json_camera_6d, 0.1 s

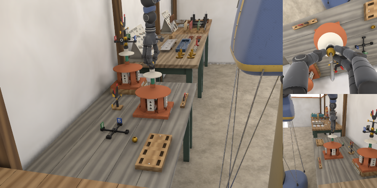R 63 -192 1679, 6 92 38, -58 34 -74, 19, tips 0 -21 176, 15 21 178, -15 20 177. Base. Camera 784, -6 -92 -38
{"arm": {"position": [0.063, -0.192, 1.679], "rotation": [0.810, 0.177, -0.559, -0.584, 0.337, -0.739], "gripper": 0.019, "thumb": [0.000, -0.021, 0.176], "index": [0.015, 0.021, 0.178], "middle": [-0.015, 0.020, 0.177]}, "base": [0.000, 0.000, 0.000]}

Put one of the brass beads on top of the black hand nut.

{"arm": {"position": [0.063, -0.190, 1.681], "rotation": [0.810, 0.176, -0.560, -0.584, 0.337, -0.739], "gripper": 0.019, "thumb": [0.000, -0.022, 0.176], "index": [0.015, 0.022, 0.178], "middle": [-0.015, 0.021, 0.177]}, "base": [0.000, 0.000, 0.000]}
